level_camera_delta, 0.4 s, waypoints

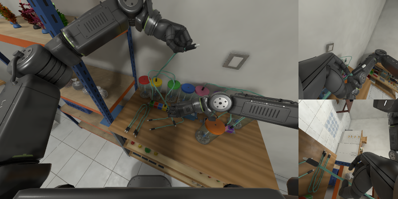R 116 412 288, -36 70 62, -86 0 -50, 16, tips 14 19 90, 14 59 91, 6 36 62, -8 34 55, -18 33 50. L 108 132 304, 41 58 -71, -86 0 -50, 0, tips 16 -29 91, 16 -43 92, 5 -39 51, -9 -37 46, -19 -36 42. Base. Head 0 49. Camera 672, 0 75 66, 100 0 0

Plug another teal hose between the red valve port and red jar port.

R500500500500500500501t499500500m500500500r500500500l500500500 L500500501500500500501t501485492i504516489m500500501r500500501l500500500 B500500500 E501500
